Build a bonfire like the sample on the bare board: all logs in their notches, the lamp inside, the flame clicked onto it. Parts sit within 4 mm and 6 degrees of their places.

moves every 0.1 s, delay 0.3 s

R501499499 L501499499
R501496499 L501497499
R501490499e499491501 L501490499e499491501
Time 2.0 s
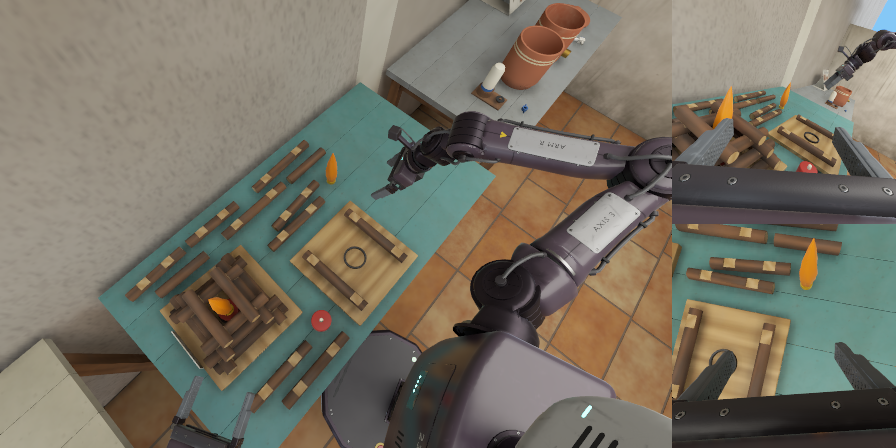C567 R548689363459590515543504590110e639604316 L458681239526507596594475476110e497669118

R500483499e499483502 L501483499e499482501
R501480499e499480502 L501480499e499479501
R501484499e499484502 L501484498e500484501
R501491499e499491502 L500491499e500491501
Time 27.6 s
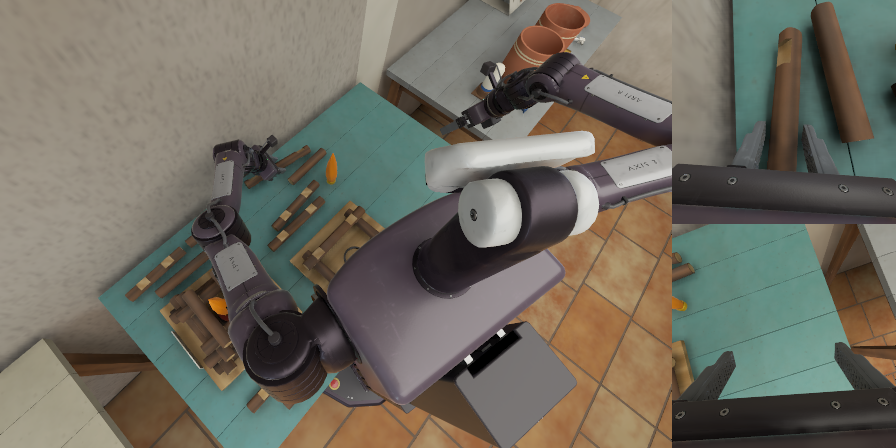C567 R605680407473590534583504556110e660595320 L470740407537581546559518421038e457652307

hold
hold
L500499498
hold
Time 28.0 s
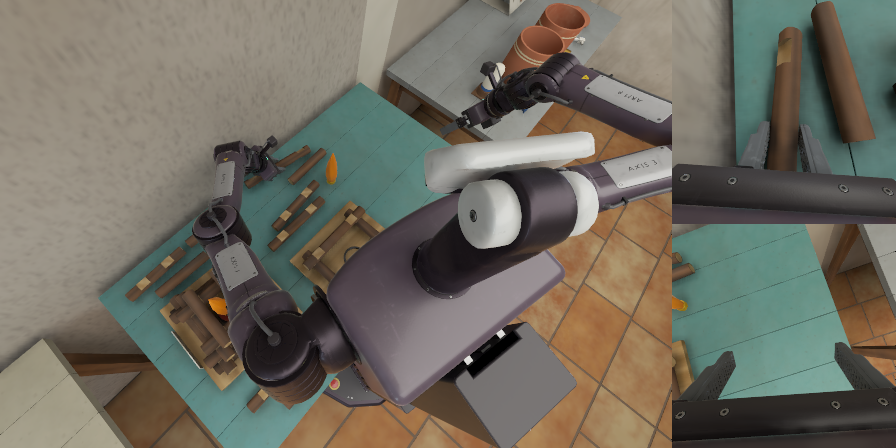C567 R605680406473590534583504556110e660595320 L470741407537581546559518421030e457652307

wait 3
L500499497
hold
hold
L500495496
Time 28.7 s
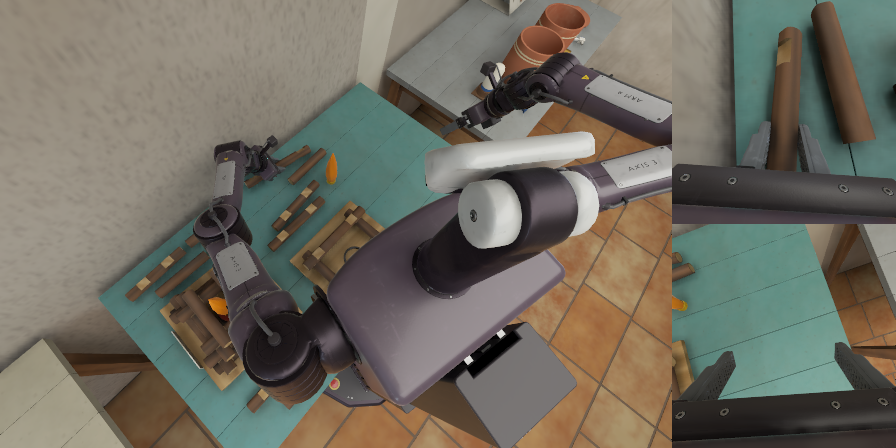C567 R605680406473590534583504556110e660595320 L470741407537581546559518421029e457652308

L500490495
L501482492499500499500
L500477486498499498500
L499476475495498496500
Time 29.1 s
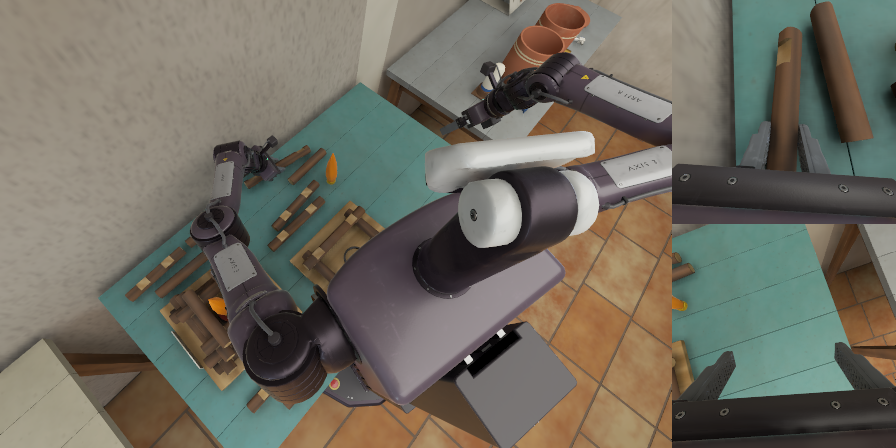C567 R605680407473590533583504556110e660595320 L470740407537581546559517421029e456652307

L500478464492497494500
L502479456490496492500
L505481451489496490500
L511483448487496489500
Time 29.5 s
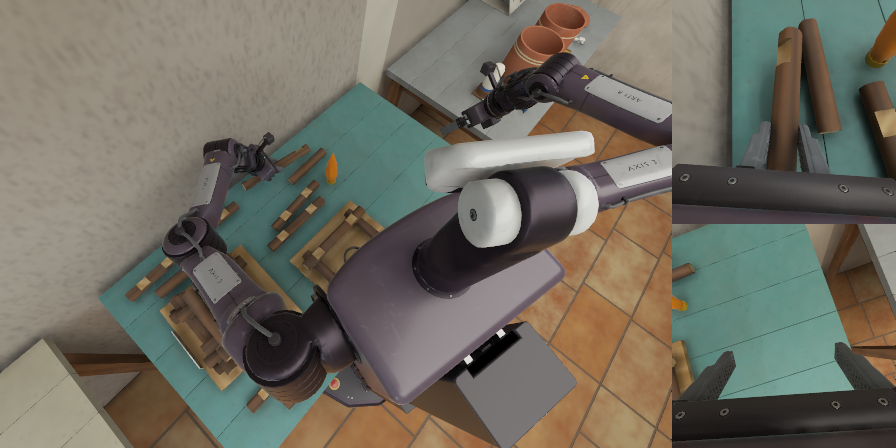C567 R605680406473590533583504556110e660595320 L470730399539582542562511422029e446650299

L517485449486497488500
L524488452486497488500
L530489455486497487500
L536491460485497487500
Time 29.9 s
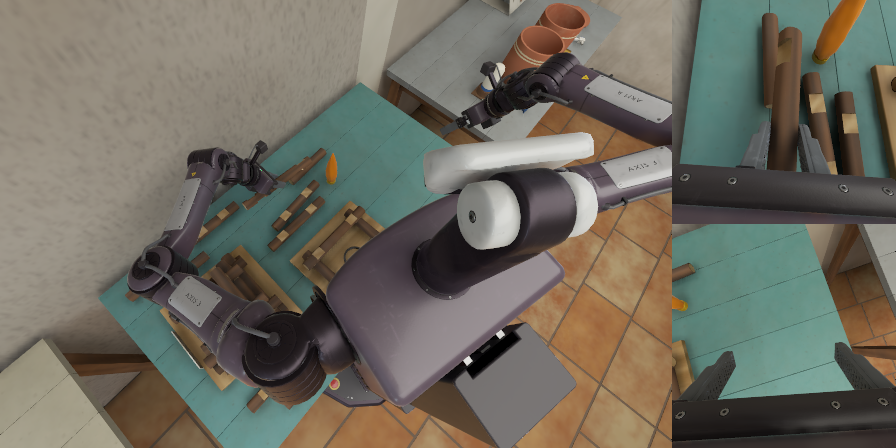C567 R604680406473590534583504556110e660595320 L474722378549581532567488427029e434649285

L540492465486498487500
L544493471487499487500
L547493475486499487500
L550492480487499487500
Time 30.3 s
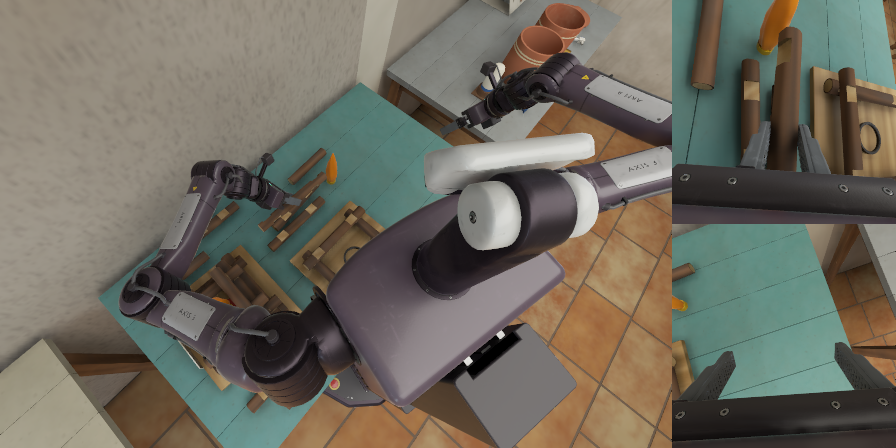C567 R605680406473590534583504556110e660595320 L489718361563575518565461435029e431652276

L552492484488499487500
L550492487488499488500
L546492489489499489500
L535494492492499492500
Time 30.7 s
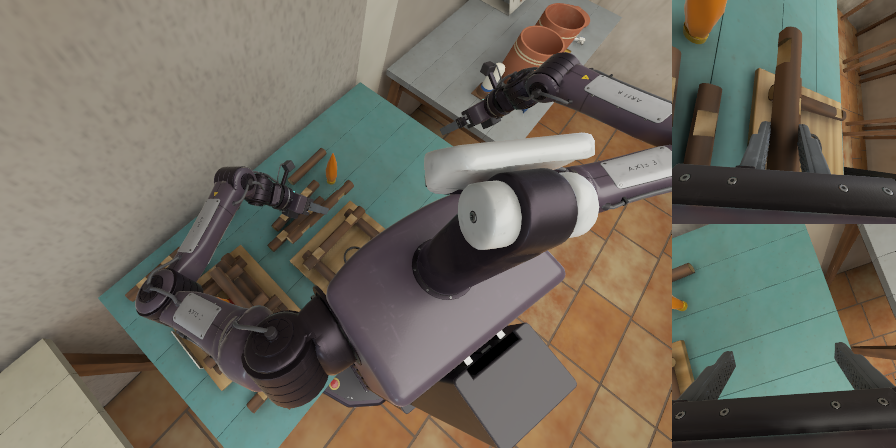C567 R605680406473590534583504556110e660595320 L511715352577563506556437446029e435658277

L522496494495499495500
L509497496498500497500
L502498498
hold
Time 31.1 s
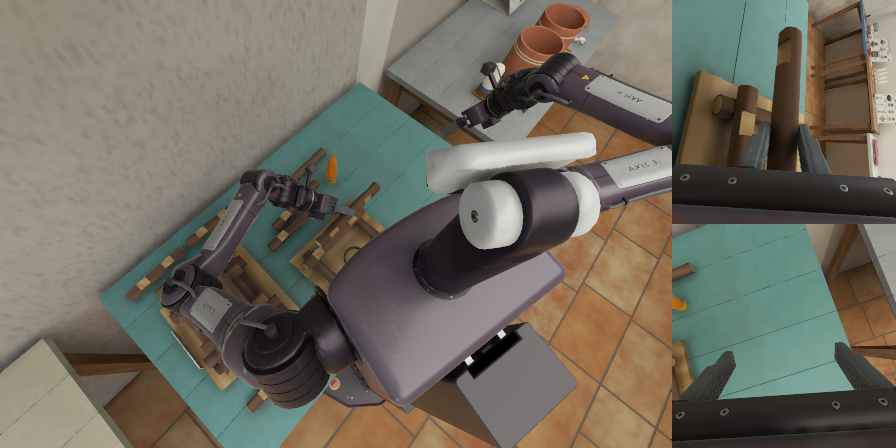C567 R605680406473590534583504556110e660595320 L529713349586552499546422457029e442665281

hold
hold
hold
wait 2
L499499499
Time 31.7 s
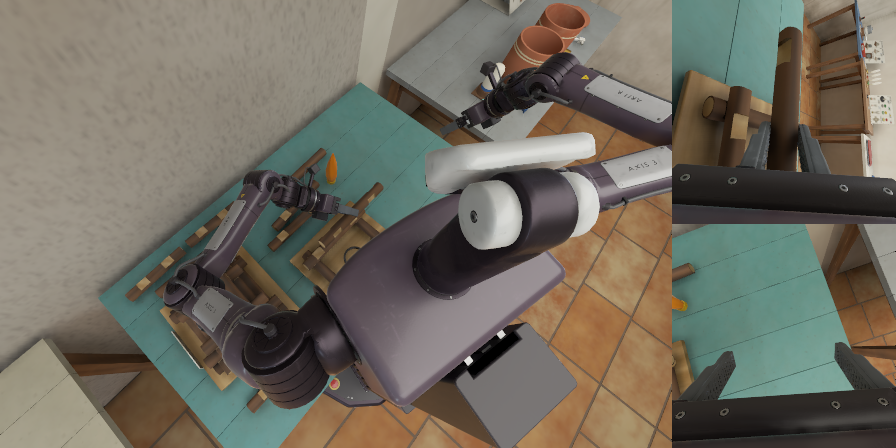C567 R605680406473590534583504556110e660595320 L531712349587550498545421458029e443666281

hold
L500499499
hold
B496500500
B486502500
B472503500
B459505500
B449506500
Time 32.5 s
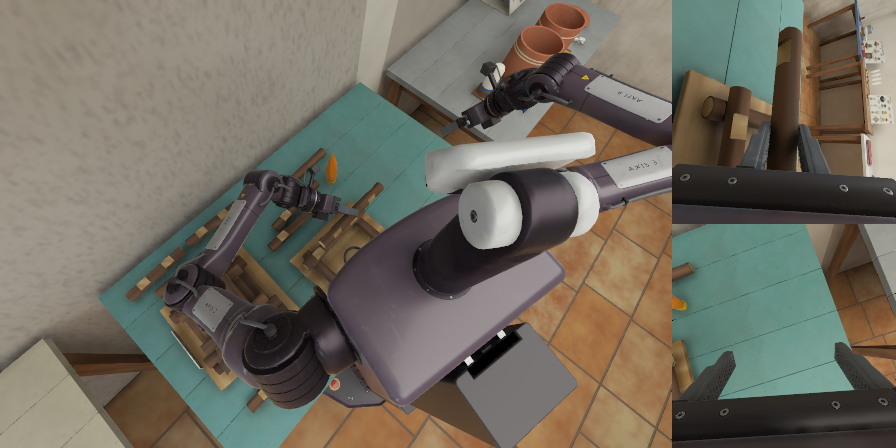C567 R605680406473590533583504556110e660595320 L531712348587550498545421458029e443666281

B444506500
B444506500
B448506500
L498501503 B457505501
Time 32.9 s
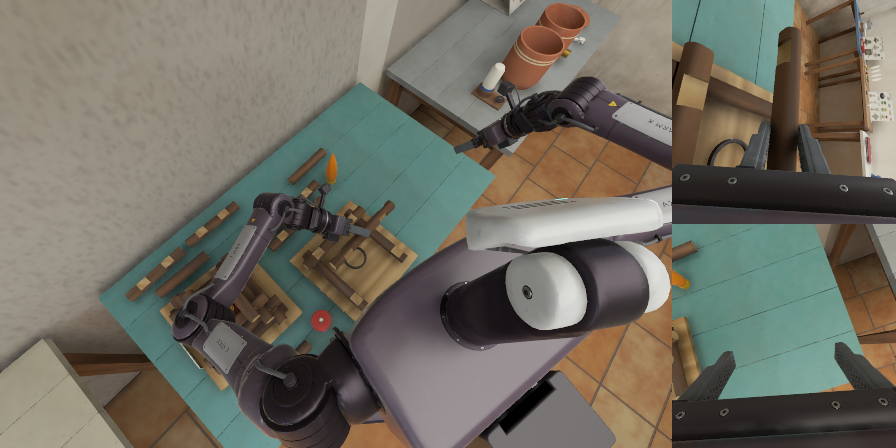C567 R614680387473590534583504556110e667595303 L540712330587550498545421458029e450666265

B468503501
B482502500
hold
hold
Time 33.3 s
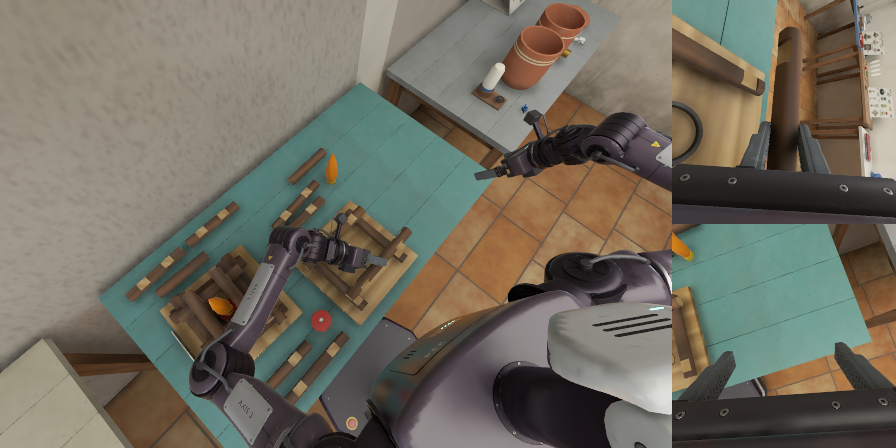C567 R623680368472590534583504556110e677595284 L549712310587550499545421458029e460666245

hold
hold
hold
hold
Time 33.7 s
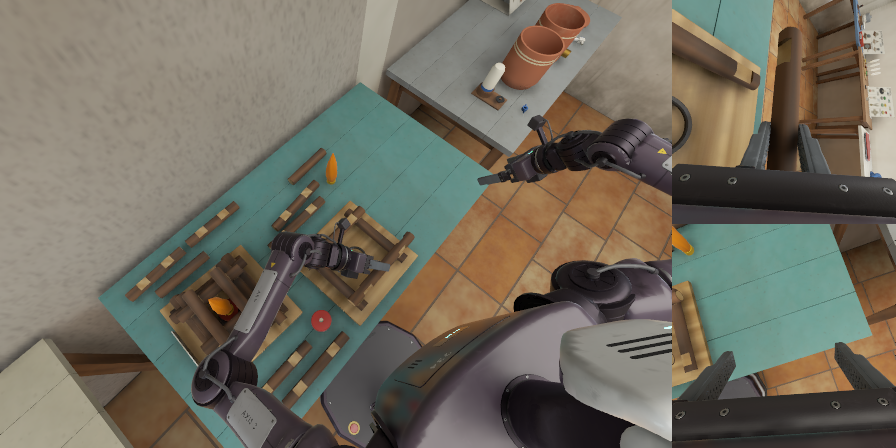C567 R624680366473590533583504556110e679595280 L550712309587550498545421458029e463666241

hold
hold
hold
hold
